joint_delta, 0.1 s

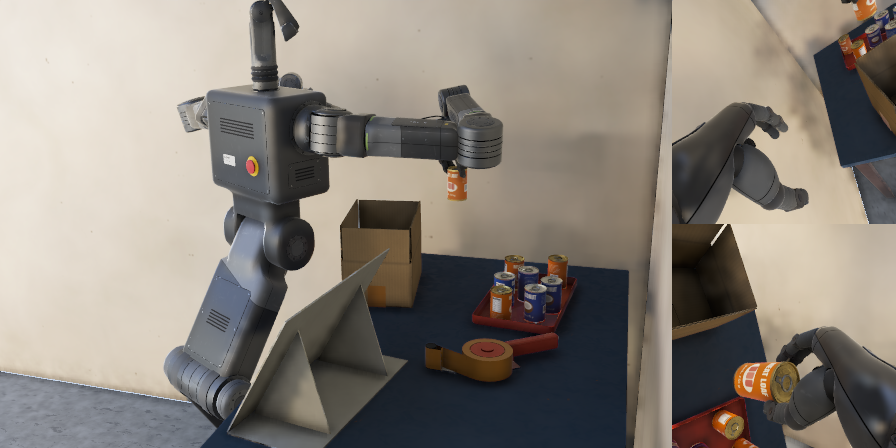R joints 85 63 -77 118 82 -65 -17, 440 -215 1088, 24 -23 -94, 39 91 -13, 46, tips 16 16 124, 24 77 125, 6 76 125, -11 43 56, -22 42 51. L joints 53 74 -42 121 90 -58 -4, 419 246 1113, 12 -12 -98, -69 70 -17, 75, tips 15 -2 124, 24 -92 125, 6 -91 125, -10 -40 66, -21 -39 59. Torso joints 378. Base. Camera -1106 -1565 1592, 61 73 -30, 76 -65 -4

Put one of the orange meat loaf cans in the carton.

R503431494575429469653485t501523495i499487498m500488497r500500500l501500500 L497501499500499504499501t500500500i500500500m500500500r500500500l500500500 T502 B500500500
